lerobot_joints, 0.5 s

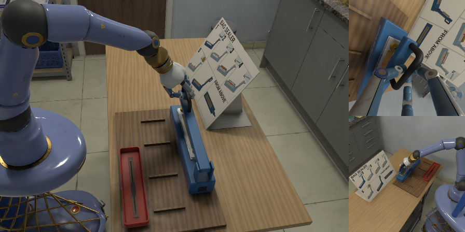R joints -164 -23 -121 109 -53 32 51, 537 276 180, 52 24 -82, 76 31 57, 4, tips 0 -9 146, 7 8 147, -8 7 146. Torso joints 457. Base. Camera 619 -518 818, -11 72 -68, 97 21 7
{"j1.pos": -163.7, "j2.pos": -23.3, "j3.pos": -121.2, "j4.pos": 109.4, "j5.pos": -52.6, "j6.pos": 31.7, "j7.pos": 51.2, "grip.pos": 3, "thumb_x.pos": 0.0, "thumb_y.pos": -9.2, "thumb_z.pos": 146.2, "index_x.pos": 6.8, "index_y.pos": 7.5, "index_z.pos": 146.5, "middle_x.pos": -8.5, "middle_y.pos": 7.4, "middle_z.pos": 146.4, "t1.pos": 457.0, "forward.pos": 0.0, "left.pos": 0.0, "turn_left.pos": 0.0}

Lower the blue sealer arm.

{"j1.pos": -163.3, "j2.pos": -26.2, "j3.pos": -117.7, "j4.pos": 110.0, "j5.pos": -61.4, "j6.pos": 35.4, "j7.pos": 58.2, "grip.pos": 6, "thumb_x.pos": 0.0, "thumb_y.pos": -12.0, "thumb_z.pos": 147.2, "index_x.pos": 12.1, "index_y.pos": 4.6, "index_z.pos": 145.9, "middle_x.pos": -10.8, "middle_y.pos": 5.6, "middle_z.pos": 146.7, "t1.pos": 456.2, "forward.pos": 0.0, "left.pos": 0.0, "turn_left.pos": 0.0}
